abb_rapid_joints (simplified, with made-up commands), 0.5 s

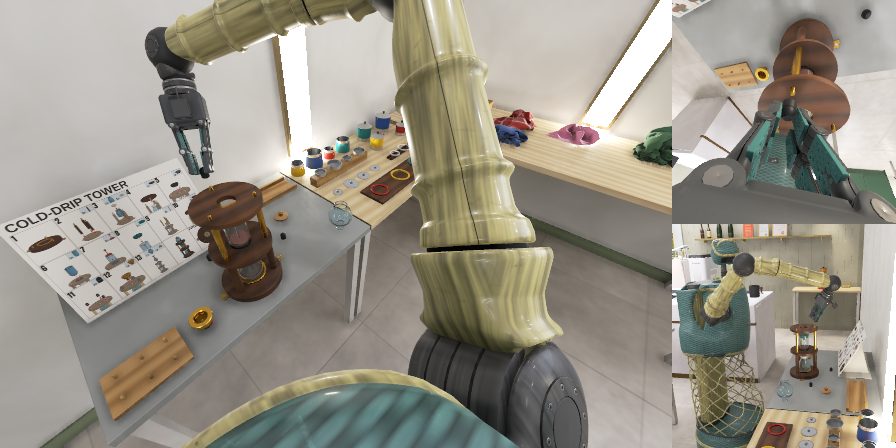R joints 136 28 39 87 -21 -91 54, 707 -153 366, -48 20 -85, -39 -92 0, 18. Torso joints 576. Camera 113 -54 669, 56 -47 -68, -64 -77 0
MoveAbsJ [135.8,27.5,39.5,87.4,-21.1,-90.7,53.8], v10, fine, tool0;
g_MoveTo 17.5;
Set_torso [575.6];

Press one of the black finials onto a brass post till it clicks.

MoveAbsJ [135.3,28.1,39.1,89.0,-21.6,-89.1,53.8], v40, fine, tool0;
g_MoveTo 0.0;
